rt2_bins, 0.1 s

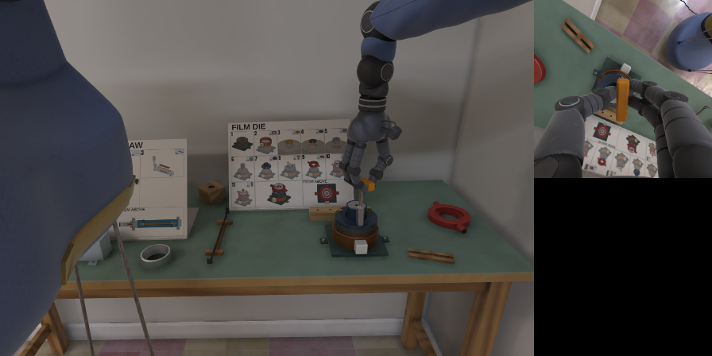R 574 -542 1035, -1 0 -100, -56 83 1, 14, tips 0 -20 176, 15 17 178, -15 17 178. Base. Camera -254 -434 1410, 90 15 -41, 15 -99 -4

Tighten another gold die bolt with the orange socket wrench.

0 127 130 128 126 127 94 255 128 128 128 128 128 128 128 128 128 128 128 128
